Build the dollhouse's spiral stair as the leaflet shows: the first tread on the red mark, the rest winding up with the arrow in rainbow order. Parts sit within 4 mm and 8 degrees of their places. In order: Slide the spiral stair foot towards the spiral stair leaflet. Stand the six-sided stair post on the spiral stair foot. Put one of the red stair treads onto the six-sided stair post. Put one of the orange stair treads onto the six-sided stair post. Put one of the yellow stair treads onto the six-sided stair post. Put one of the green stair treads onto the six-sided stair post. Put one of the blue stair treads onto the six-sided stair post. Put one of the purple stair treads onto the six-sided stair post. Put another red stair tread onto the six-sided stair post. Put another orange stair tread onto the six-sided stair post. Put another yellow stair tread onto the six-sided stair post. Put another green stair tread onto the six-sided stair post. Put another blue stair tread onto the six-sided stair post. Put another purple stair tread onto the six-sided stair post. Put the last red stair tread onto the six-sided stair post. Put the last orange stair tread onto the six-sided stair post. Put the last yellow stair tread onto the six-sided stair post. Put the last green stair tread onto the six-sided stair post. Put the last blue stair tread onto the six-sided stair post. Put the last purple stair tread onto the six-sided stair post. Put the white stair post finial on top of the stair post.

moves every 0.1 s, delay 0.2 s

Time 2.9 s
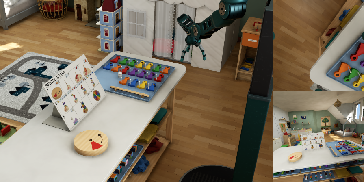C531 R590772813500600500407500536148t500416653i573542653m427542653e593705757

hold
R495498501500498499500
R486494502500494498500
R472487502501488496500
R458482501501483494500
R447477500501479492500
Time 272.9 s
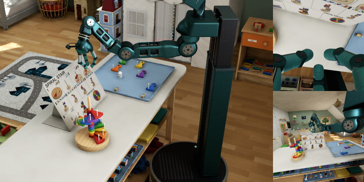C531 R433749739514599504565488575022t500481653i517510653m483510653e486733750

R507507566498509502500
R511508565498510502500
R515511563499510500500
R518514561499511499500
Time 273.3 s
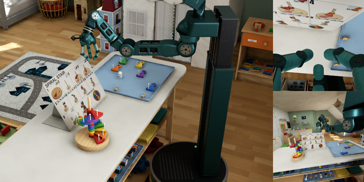C531 R434752768510599497575494566022t500481653i517510653m483510653e489737770

R521518559499512497500
R523522557499512496500
R524526556500513496500
R521530554500516498500
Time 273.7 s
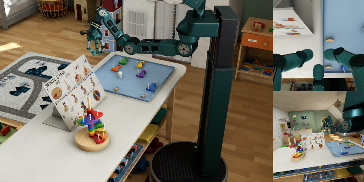C531 R442758796511599493585495553022t500481653i517510653m483510653e496742787

R515532553500518500500
R511535554502519502500
R508537554503520504500
R508538553504520505500
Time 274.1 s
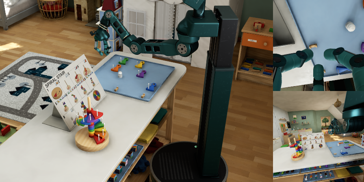C531 R450771820512599489595492532022t500481653i517510653m483510653e505748799

R511539552506519504500
R514539548507518503500
R516539543507516503500
R514538534506513502500
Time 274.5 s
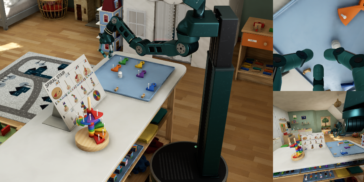C531 R454785840504600491600496506022t500481653i517510653m483510653e514755806

R509534522504508501500
R504526511
R502517503501501500500
R500508500501501500500
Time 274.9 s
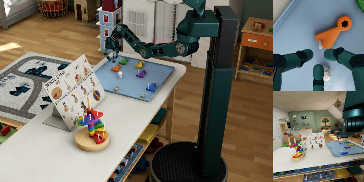C531 R460804859500600499599500483022t500481653i517510653m483510653e520761808

R499503499
hold
hold
hold
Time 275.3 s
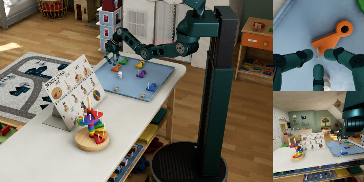C531 R461809860500600500598500482022t500481653i517510653m483510653e521763808

R500509500t500506500i495497500m505497500
R500517500
R500514500t500506500i495497500m505497500
R499506500t500506500i495497500m505497500
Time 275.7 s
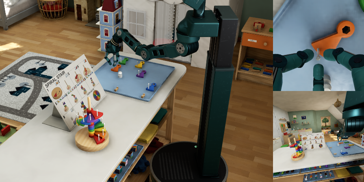C531 R461811859500600500598500482017t500484653i515509653m485509653e521764808

Rt500506500i495497500m505497500
R500498500t500506500i495497500m505497500
R500494500t500505499i495497499m505497499
R500489500t500503498i496498497m504498497
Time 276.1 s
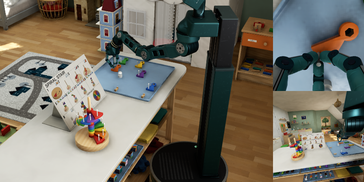C531 R461814859500600500598500482003t500491653i509505653m491505653e521764807

R500479500t500507495i490494493m510494493
R500470500t500512493i485491489m516491489
R500463500t500513493i484491489m517490489
R500461500
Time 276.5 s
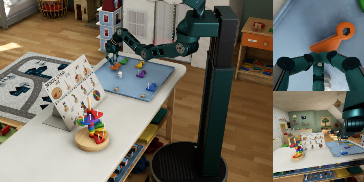C531 R460807860500600500598500482000t500493652i507504652m492505652e521763808

R500468500
R501479500t500511494
R501490500
hold
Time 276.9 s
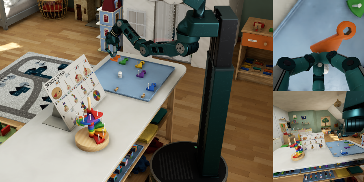C531 R461793860500600500598500482000t500494652i507504652m492504652e519758810

hold
hold
R497492496500498499500
R493482490501495498500
R487470479501490497500
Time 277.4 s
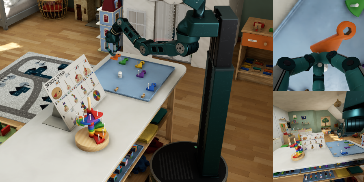C531 R461791860500600500598500482000t500494652i507504652m492504652e519756810

R483463469500486496500
R480464458498482494500
R480469449497479492500
R481473444497478491500
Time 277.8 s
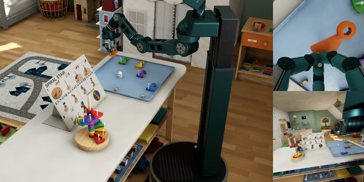C531 R457782853503600501600497492000t500494652i507504652m492504652e513750808

R483475441496479490500
R486474441496479490500
R489470443496479491500
R489466447497481494500
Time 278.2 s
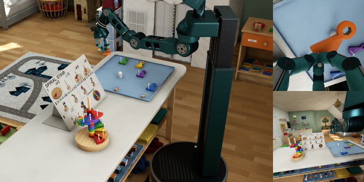C531 R449769831515599500596485524000t500494652i507504652m492504652e502739799

R488462449498483497500
R486459451499486499500
R485457452499488501500
R486458451499488503500
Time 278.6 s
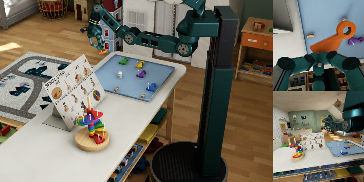C531 R444755806526597502582477552000t500494652i507504652m492504652e494725787

R489460450500489503500
R492464447500489502500
R495468443500488502500
R497475440500488502500i484492490m517491489
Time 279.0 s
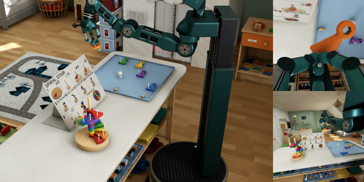C531 R437734782523597507570479568000t500494652i507504652m492504652e491708774

R499480438500488501500i484492490m517491489
R502487437500487500500i484492490m517491489
R504492436500487500500i484492490m517491489
R505498435499487500500i484492490m517491489
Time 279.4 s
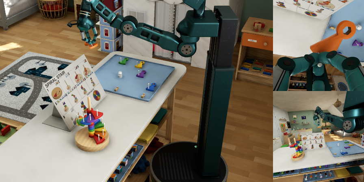C531 R436723756519598512557480580000t500494652i507504652m492504652e491698758

R505501435499488500500i484492490m517491489
R504505436499489501500i484492490m517491489
R504506436498490503500i484493490m517491489
R505509436497490504500i484493490m517491489
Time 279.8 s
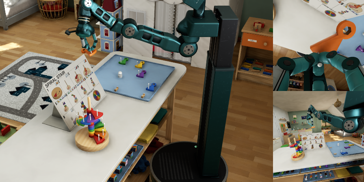C531 R438721728516598515540480589000t500494652i507504652m492504652e491696741

R506511436497491504500i484493490m517491489
R508512436496491503500i484493490m517491489
R512512437496491503500i484493490m517491489
R515513438497491503500i484493490m517491489
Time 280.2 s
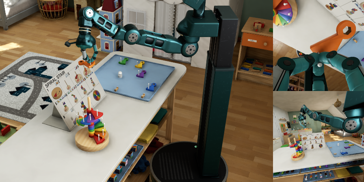C531 R439724703510599514528484595000t500494652i507504652m492504652e494699726

R517514439497491503500i484493490m518491489
R520514440496491503500i484493490m518491489
R522515442496492503500i484493490m518491489
R523516447496493502500i484493490m517491489
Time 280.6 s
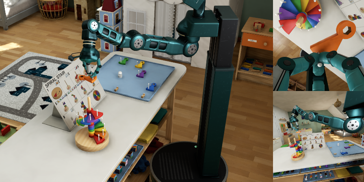C531 R446731672503599510514489598000t500494652i507504652m493504652e499701711

R522515454497493502500i484493490m517491489
R517512469498495501500i484493490m518491488
R510508483i484493490m518491488
R503504493499499500500i484493490m518491488
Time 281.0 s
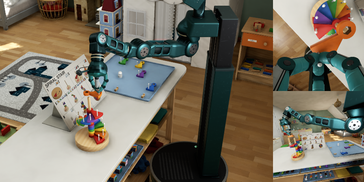C531 R456738648499600506502494600000t500494652i507504652m493504652e505707699

Ri484493490m518492489
Ri484493490m518492489
Ri484493490m518492488
R500500502i484493490m518492488
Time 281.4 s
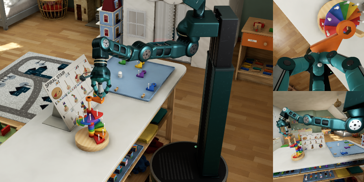C531 R459740644499600504500496600000t500494652i507504652m493504652e506708697

R499500509500501500500i484493490m518492488
R497500517i483493490m517492489
R496501523501502500500i483493490m517492489
R497501525501502499500i483493490m518492489
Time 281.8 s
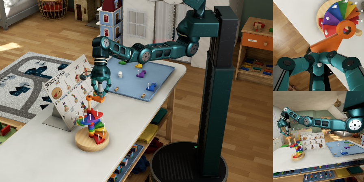C531 R458740646498600504501496600000t500494652i507504652m493504652e505712697

R499501520i483493490m518492489
R499502514i483493490m518492489
R499504507i483493490m518492489
R499506502i483493490m518492488
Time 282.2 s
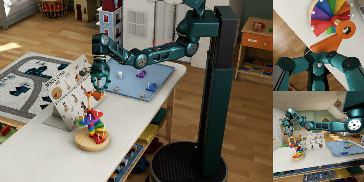C531 R457741655499600505503495600000t500494652i507504652m493504652e502721701

R500507500i483493490m518492488
R500508500i483493490m518492488
R500508500i483493490m518492489
R500508500i483493490m518492489
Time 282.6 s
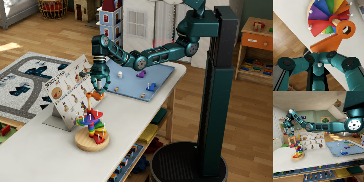C531 R457743657499600505502495600000t500494652i507504652m493504652e501724701

R500510500i483493490m518492489
R500512500i483493489m518492488
R500507500i483493489m518492488
Ri483493489m518492488
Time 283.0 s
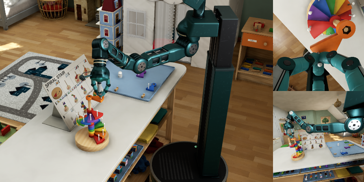C531 R457748656499600505502495600000t500494652i507504652m493504652e501728701

Ri483493490m518492489
Ri483494490m518492489
Ri483494490m518492489
R500501500i483494490m518492488
R500504500i483494490m518492488
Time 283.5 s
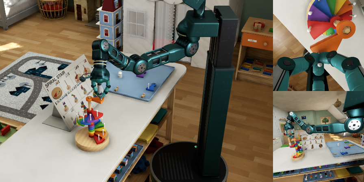C531 R457749656499600505502495600000t500494652i507504652m493504652e501730701

R500508500500500501500i483494490m518492488
R500514500501500502500i483494489m518492488
R500519500501500503500i483494489m518492488
R500520500501500502500i483494490m518492489
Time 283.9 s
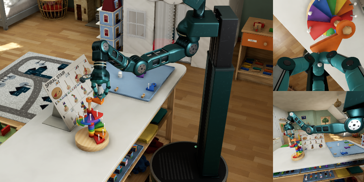C531 R457751656499600505503495600000t500494652i507504652m493504652e501732701

R500519500i483494490m518492488
R500516501i483494490m518492488
R501513501500500501500i483494490m518492488
R501510500i483494490m518492489
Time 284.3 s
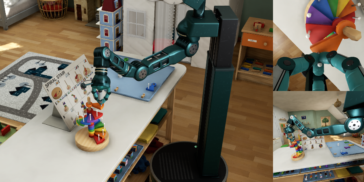C531 R457759656496600507503494600000t500494652i507504652m493504652e503739701

R502508499i483494490m518492489
R502506499i483494490m518492488
Ri483494490m518492488
R501500500i483494490m518492488
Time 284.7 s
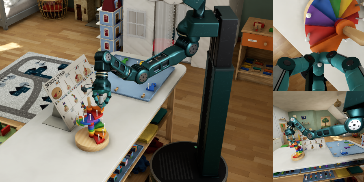C531 R457764657495600506503494600000t500494652i507504652m493504652e504744702

Ri483494490m518492488
Ri483494490m518493488
Ri483494490m518493488
Rt500508496i487495493m514494492
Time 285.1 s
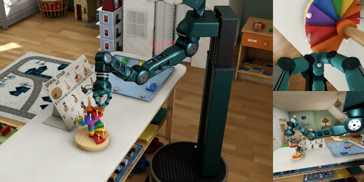C531 R458765656495600507503494600000t500494652i507504652m493504652e504745701

Rt500503499i495498498m505498498
Rt500499500i501500500m499500500
Ri501501500
Rt500498499i502501499m499501499
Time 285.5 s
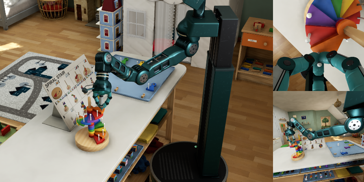C531 R458765656495600507503494600000t500493652i507504652m492505653e504745701

Rt500498499i502501499m499501499
Rt500493500i505503500m495503500
Rt500490500i508504500m492505500
Rt500492501i506504501m494504501
